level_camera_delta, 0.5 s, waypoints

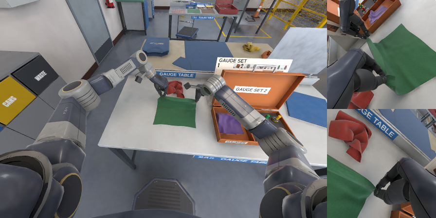R 203 515 475, 0 100 0, 13 0 99, 0, tips 16 38 125, 17 51 126, 6 45 63, -10 43 56, -22 42 51. L -14 498 496, 0 100 2, -98 0 20, 0, tips 15 -47 124, 15 -60 126, 6 -45 63, -10 -43 56, -22 -42 51. Base. Head 5 52. Camera 605, 0 79 61, 100 0 0

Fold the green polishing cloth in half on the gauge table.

R500502502500500500501t503532485i506470484m500500500r500500500l501499501 L500502503500500500500t504473487i506529486m500501500r500500500l500500500 B500500500
